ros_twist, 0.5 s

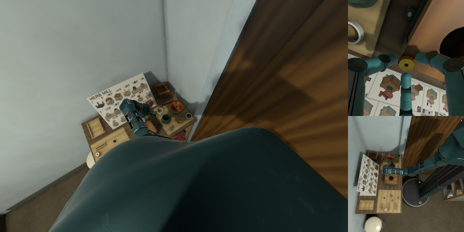R 525 -73 912, 5 0 -100, 4 100 0, 35, tips 0 -26 152, 23 13 152, -22 13 152. Base. Camera 83 -34 1702, 38 -25 -89, -55 -84 0

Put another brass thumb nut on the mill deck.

twist: {linear: {x: -0.001, y: -0.001, z: 0.000}, angular: {x: -0.11, y: 0.01, z: 1.86}}
gripper: {position: 0.036}
thumb: {thumb_x: 0.000, thumb_y: 0.000, thumb_z: 0.000}
index: {index_x: 0.000, index_y: 0.000, index_z: 0.000}
middle: {middle_x: 0.000, middle_y: 0.000, middle_z: 0.000}
cmd_vel: {linear: {x: 0.000, y: 0.000}, angular: {z: 0.000}}
